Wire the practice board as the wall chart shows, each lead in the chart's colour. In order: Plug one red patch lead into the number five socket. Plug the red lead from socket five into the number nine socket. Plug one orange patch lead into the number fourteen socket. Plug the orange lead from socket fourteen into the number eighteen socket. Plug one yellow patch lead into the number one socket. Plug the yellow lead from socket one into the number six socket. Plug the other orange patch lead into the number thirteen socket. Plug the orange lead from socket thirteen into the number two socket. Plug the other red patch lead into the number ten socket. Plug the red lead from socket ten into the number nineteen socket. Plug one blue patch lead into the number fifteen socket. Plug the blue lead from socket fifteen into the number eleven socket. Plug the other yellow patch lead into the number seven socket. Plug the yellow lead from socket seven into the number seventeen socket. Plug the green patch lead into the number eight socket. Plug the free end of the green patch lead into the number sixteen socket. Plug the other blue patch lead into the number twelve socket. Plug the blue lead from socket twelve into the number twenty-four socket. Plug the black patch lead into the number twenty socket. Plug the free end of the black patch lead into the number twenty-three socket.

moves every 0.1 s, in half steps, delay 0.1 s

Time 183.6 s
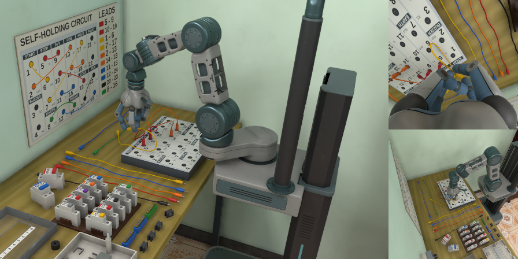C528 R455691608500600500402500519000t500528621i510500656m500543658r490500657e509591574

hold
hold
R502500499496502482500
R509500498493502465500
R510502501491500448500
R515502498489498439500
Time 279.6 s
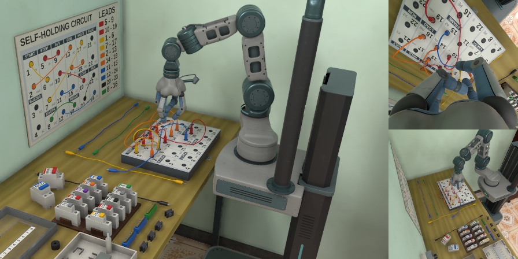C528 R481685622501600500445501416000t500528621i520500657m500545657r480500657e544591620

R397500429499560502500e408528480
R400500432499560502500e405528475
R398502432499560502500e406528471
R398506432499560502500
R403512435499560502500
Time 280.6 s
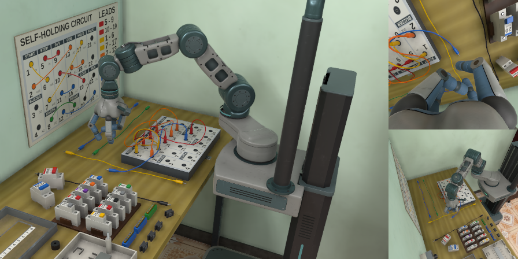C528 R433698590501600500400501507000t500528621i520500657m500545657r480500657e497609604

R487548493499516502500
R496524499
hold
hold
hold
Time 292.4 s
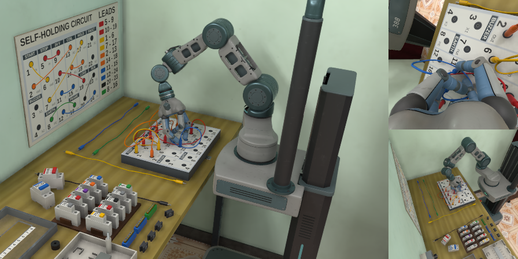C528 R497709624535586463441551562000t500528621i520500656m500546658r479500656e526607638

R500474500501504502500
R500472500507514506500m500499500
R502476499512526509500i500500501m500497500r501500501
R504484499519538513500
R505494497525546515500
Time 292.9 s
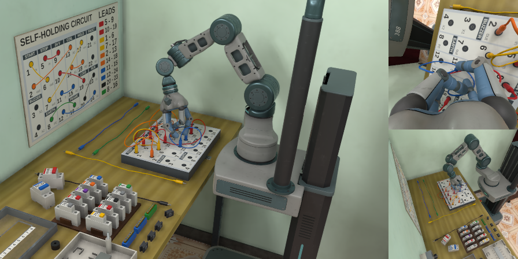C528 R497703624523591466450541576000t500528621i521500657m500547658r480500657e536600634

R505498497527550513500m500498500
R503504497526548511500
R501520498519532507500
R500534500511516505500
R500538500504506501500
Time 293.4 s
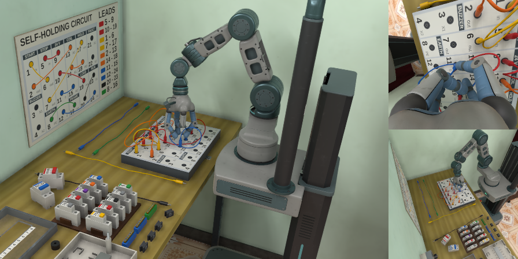C528 R497707624505598479477521595000t500528621i521500657m500545658r480500657e546595628

R501534498502502501500
R501520498
R500508500
hold
hold
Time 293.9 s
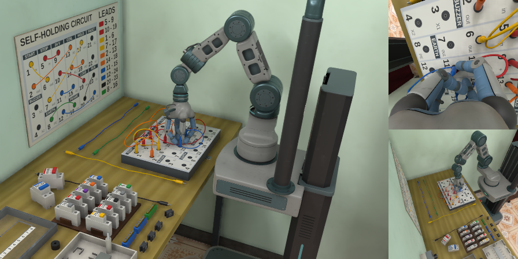C528 R498712624505598480478521595000t500528621i521500657m500545658r480500657e544597628

hold
Ri492500500r508500500
Ri482500490r519500490
Ri482500490
Ri482500489r518500489
Ri482500489m500500499r518500489
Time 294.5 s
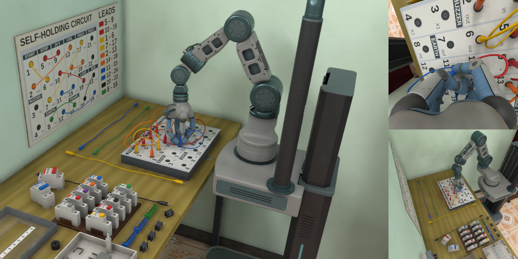C528 R498712624505598480478520595000t500528621i513500655m500545658r487500655e544597628

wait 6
R500496500
hold
hold
R498494499
R498490499
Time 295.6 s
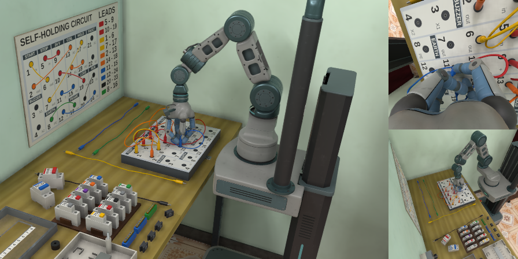C528 R498712624505598480478521595000t500528621i513500654m500545657r487500655e544597628

R500488500
R500488500
R500490500
R500492500
R500490500
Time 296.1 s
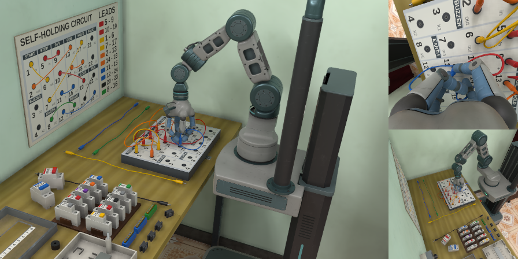C528 R497709624505598480477520595000t500528621i513500654m500545657r487500655e545596627

R500488500496500499500
R501486498485500496500
R502486492471500492500
R506492479463500490500
R510498463463500492500e478528538
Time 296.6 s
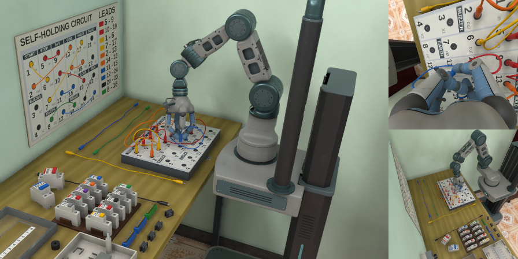C528 R498706622508594467479534591000t500528621i513500654m500545657r487500655e542598633

R512504454469500494500
R512506456475500493500
R506512470485500496500
R503516490
R499512510
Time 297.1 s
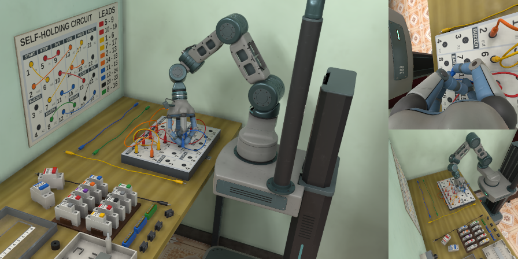C528 R500707612513584447481554582000t500528621i513500654m500545657r487500655e538602637

R494504530
R488502544
R488500553
R488500555
R487500550
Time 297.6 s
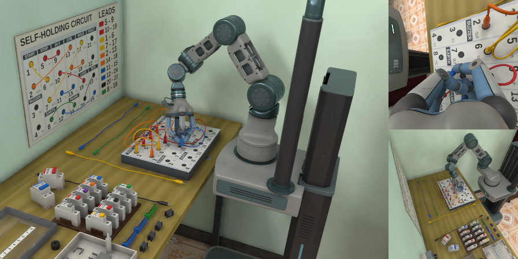C528 R498708622513584447481555582000t500528621i513500654m500544657r487500655e536605643

R491500533
hold
hold
hold
hold
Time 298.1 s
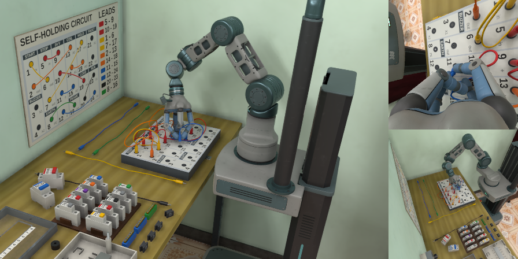C528 R497708627513584447481554582000t500528621i513500654m500543657r487500655e535606645

hold
R500502500
hold
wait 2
R501502498506500502500
R501504496510500503500
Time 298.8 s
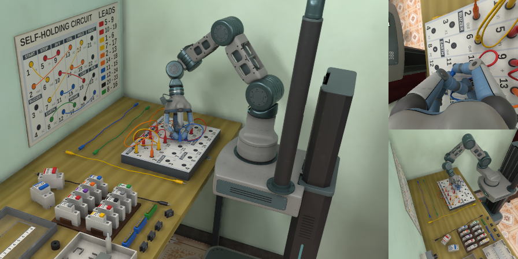C528 R497709627512585448480553582000t500528621i513500654m500542657r487500655e536606644

R502504494514500504500
R500504494514500504500
R500504492514500504500
R502504492514500504500
R503504490516500502500
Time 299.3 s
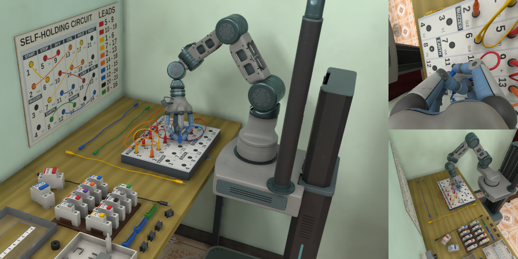C528 R497710626509591459479542588000t500528621i513500654m500543657r487500655e539602638

R503506490518500503500
R501508490519500505500
R503508490517500505500
R502510492514500504500
R501510496512500503500
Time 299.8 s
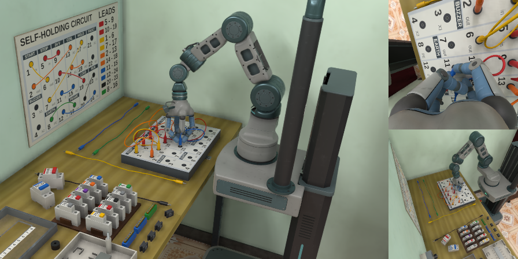C528 R497712624506596474478527594000t500528621i513500654m500544657r487500655e543598630

R501510498508500502500
R501512498504500501500
hold
hold
Ri502500498m500502501r498500498
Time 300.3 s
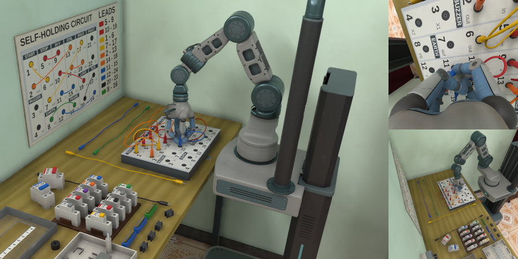C528 R497712624505598478477522595000t500528621i513500654m500543656r487500655e543597629

Ri508500499r492500499
Ri508500499r492500499
Ri508500499r492500499
Ri505500502r495500502
Ri501500503r499500503
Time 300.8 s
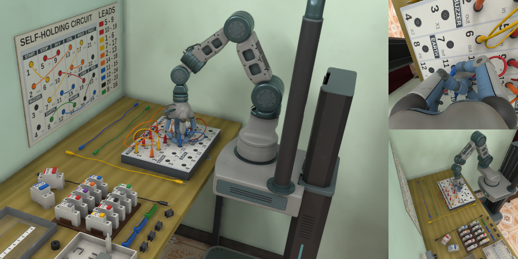C528 R497712624505598479477522595000t500528621i522500653m500543656r478500654e543597628

Ri497500502r502500502
Ri497500502r502500502
Ri499500502
Ri500500502
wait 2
R498506499494500498500
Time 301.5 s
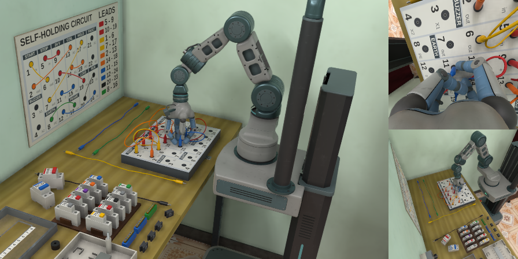C528 R497712624505598479477521595000t500528621i520500657m500543656r479500657e543597628

R500502500488500497500
R499498502479500494500
R499496502473500493500e481524539
R499494502467500491500
R499492502465500493500
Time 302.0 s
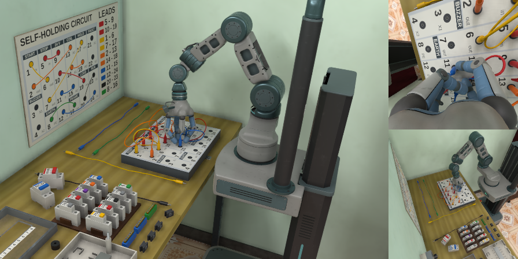C528 R497711624508594466479535591000t500528621i520500657m500544657r479500657e540601635

R499492502467500493500
R499496502479500494500
R500500500490500497500
hold
R500500500500500500500
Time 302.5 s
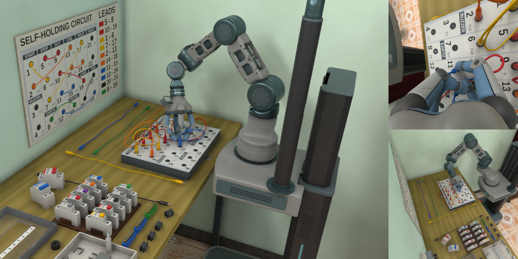C528 R497709624512586451480551584000t500528621i520500657m500544657r479500657e537605642

hold
hold
hold
hold
R500500500492500498500
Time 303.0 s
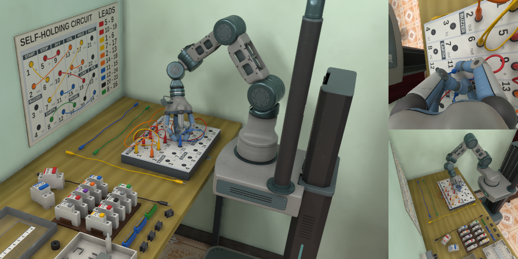C528 R497709624512586451480551584000t500528621i520500657m500544657r479500657e537604642

R502498501486500496500
R501498502486500496500
R502498501488500499500
hold
hold
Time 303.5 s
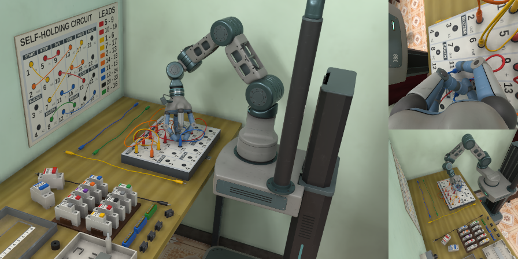C528 R497708625513581443481558579000t500528621i520500657m500544657r479500657e535607646

hold
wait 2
Ri488500497r512500498
hold
Ri488500497r512500497
Ri489500496r512500495
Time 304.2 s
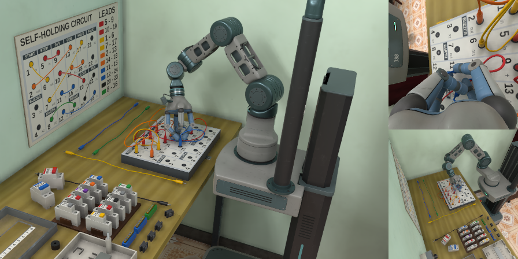C528 R497708625513581443481559579000t500528621i511500655m500544657r489500656e534607646

Ri487500494r514500493
Ri486500494r514500493
hold
hold
Rr515500492
hold
